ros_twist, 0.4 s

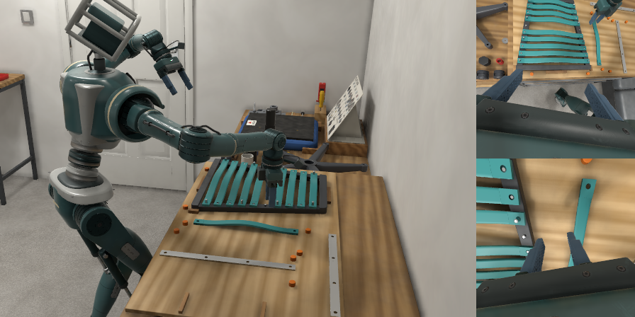R 366 -519 893, 0 0 -100, -47 -88 0, 40. L 323 -36 1160, 26 -54 -80, -86 -51 7, 110. Base. Camera -603 -1615 1641, 56 74 -38, 80 -60 3

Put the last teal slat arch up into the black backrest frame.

right_twist: {linear: {x: -0.031, y: -0.130, z: 0.002}, angular: {x: 0.01, y: 0.00, z: -0.60}}
right_gripper: {position: 0.041}
left_twist: {linear: {x: 0.000, y: 0.000, z: 0.000}, angular: {x: 0.00, y: 0.00, z: 0.00}}
left_gripper: {position: 0.110}
cmd_vel: {linear: {x: 0.000, y: 0.000}, angular: {z: 0.000}}
